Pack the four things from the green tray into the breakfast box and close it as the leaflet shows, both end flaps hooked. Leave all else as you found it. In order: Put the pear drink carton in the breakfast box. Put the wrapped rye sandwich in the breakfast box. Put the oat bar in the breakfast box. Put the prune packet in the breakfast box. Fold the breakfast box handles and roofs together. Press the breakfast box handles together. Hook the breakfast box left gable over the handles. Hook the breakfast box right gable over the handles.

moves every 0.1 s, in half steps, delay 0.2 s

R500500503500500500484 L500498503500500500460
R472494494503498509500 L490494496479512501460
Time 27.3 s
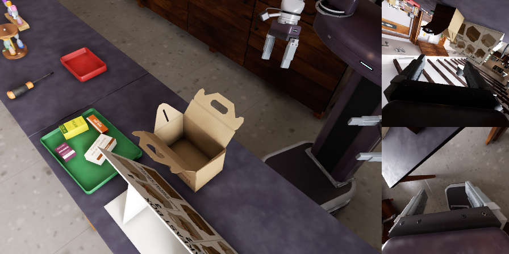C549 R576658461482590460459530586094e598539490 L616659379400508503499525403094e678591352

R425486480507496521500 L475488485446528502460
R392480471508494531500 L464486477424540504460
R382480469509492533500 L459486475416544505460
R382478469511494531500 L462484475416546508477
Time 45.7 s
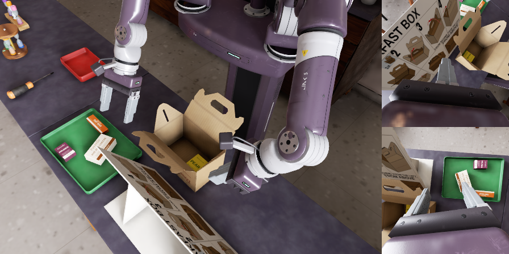C549 R447659398476587458413500550077e483553460 L517644338444581519533500595000e561561384

R439600523516486493500
R456582517511488495500
R471556514507492496500
R486526508
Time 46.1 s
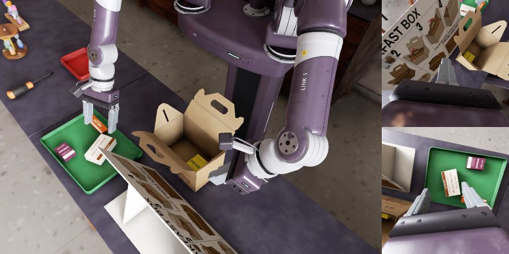C549 R433679403485592465408500540077e464564452 L516644338445581519532500595000e561561384

R496508504501500501500
hold
hold
R499532493
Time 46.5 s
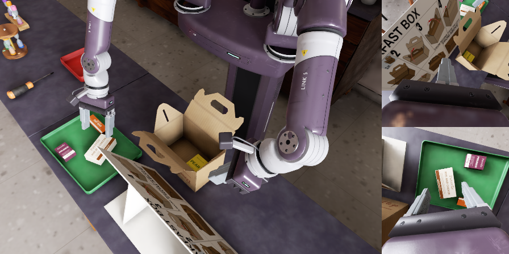C549 R430684404487593467407500538077e459570450 L517644338445581519533500595000e561561384

R496562484
R495572483
R492560483499500501497
R495548489
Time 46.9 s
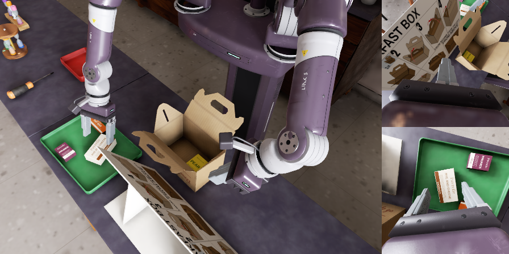C549 R429693402487594467407500538077e458576448 L517644338445581519533500595000e561561384

R496536493499500501497
R496528493
R497524494500502500497
R497514497
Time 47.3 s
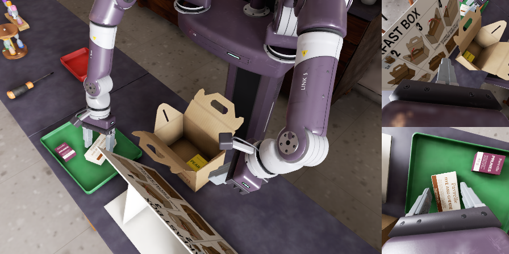C549 R428702399486593467407500538071e456587445 L517644338445581519533500595000e561561384

hold
hold
R501498504497500500497
hold
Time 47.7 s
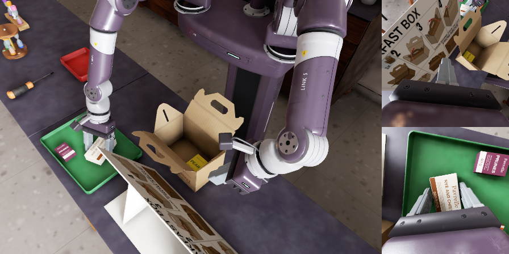C549 R427705398486593467408500538068e456591444 L516644338445581519533500595000e561561384

R501500504500500500497
hold
R503498503500498500497
hold
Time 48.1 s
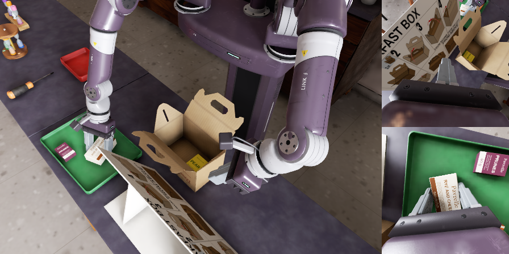C549 R427705398486593467408500538062e456591445 L517644338445581519533500595000e561561384

R501498504500500500497
hold
R501498504500500500497
hold
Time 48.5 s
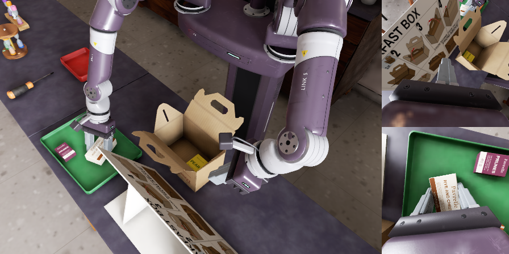C549 R427705398486593467407500538057e456591445 L517644338445581519533500595000e561561384

hold
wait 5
R507462504497504500500
R511428506496508501500
R518408502490514504500
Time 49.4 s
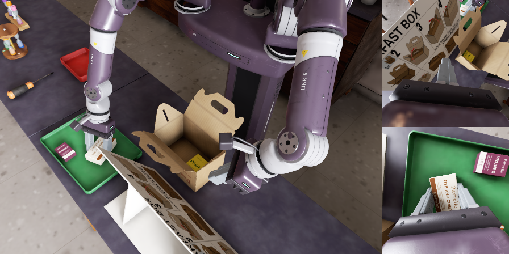C549 R428705398486593467408500538056e456591445 L517644338445581519533500595000e561561384

R527410502487520504500
R532406502486524505500
R535394502483528505500
R542386501481530507500
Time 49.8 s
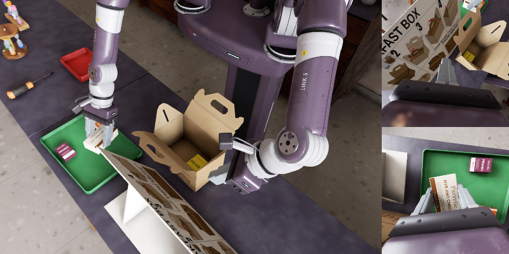C549 R431687398480590462413501549056e463577449 L517644338445581519533500595000e561561384

R551384498481532507500
R564394497483532505500
R584418497487530504500
R603446498493526501500
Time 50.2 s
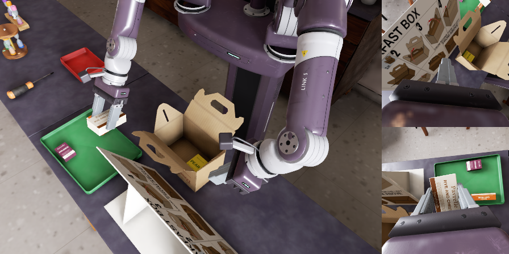C549 R441664397467584456425505566056e480565462 L517644338445581520533500594000e561561384

R617474498499520499500
R623496498504514496500e559506504 Le500498500
R623520498511508492500e550510485
R620540501519500485500e538504458 Le500500497
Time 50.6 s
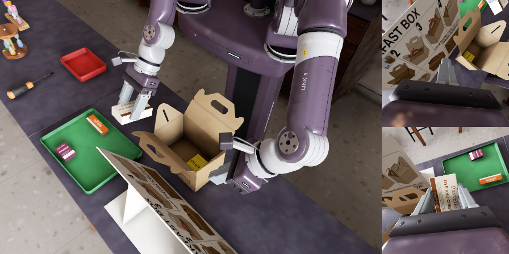C549 R462654397459581459437508578056e496560470 L517644338445581519533500595000e561561384

R609560504529490478500
R592570506532484475500
R566558506526484478500
R541538505517488483500
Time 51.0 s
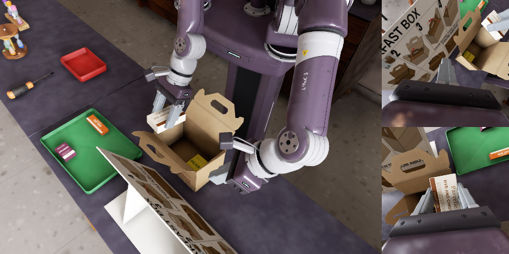C549 R486664397469591472437502577056e504562463 L517644338445581519533500595000e561561384

R520518503509494489500
hold
hold
hold
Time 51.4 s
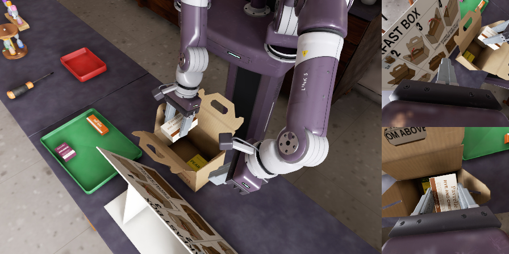C549 R493671397480596481432500573056e505564454 L517644338445581519533500595000e561561384

hold
hold
hold
R499498501
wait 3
